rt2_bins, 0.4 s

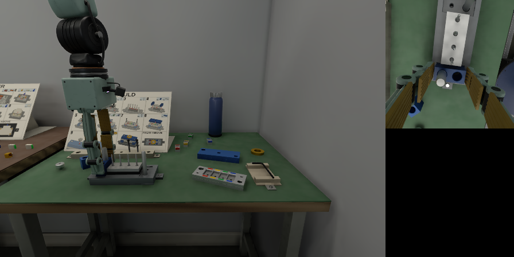R 619 -231 842, 0 0 -100, -100 2 0, 64. Base. Camera 97 -494 1089, 96 -1 -28, -1 -100 -1

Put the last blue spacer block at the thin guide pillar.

0 128 128 131 128 128 128 162 128 128 128
